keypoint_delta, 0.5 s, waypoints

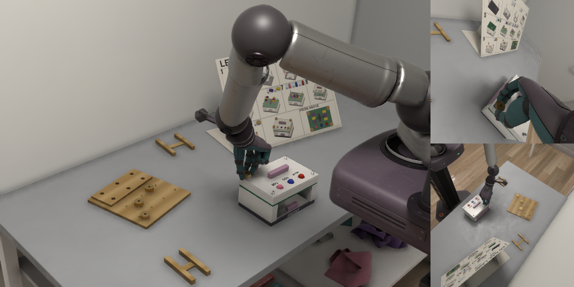R 106 784 1247, -1 100 0, 56 0 83, 18, tips 14 29 124, 23 61 124, 6 62 124, -10 40 62, -21 40 55. Base. Camera 891, 2 49 87, 100 -3 0

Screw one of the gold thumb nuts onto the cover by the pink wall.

R499500499502500540502500463t503513497i500496500m500495499r500501496l500500497 B500500500
